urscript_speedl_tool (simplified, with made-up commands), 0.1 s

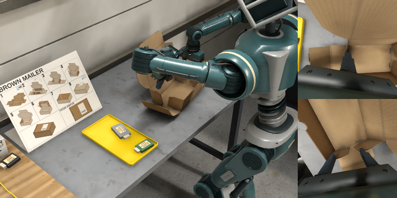R 205 1028 1667, -1 100 0, -77 -1 63, 75. L 35 1003 1493, -24 95 21, 71 3 71, 0. Base. Camera 1120, -1 59 81, 100 1 0

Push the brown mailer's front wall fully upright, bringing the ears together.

right: speedl(in_tool([0.000, 0.000, 0.000, 0.00, 0.00, 0.00]), a=5)
right: rq_move(79)
left: speedl(in_tool([-0.036, 0.007, -0.028, -0.07, -0.26, 0.61]), a=5)
left: rq_move(162)
set_base([0.000, 0.000, 0.00])
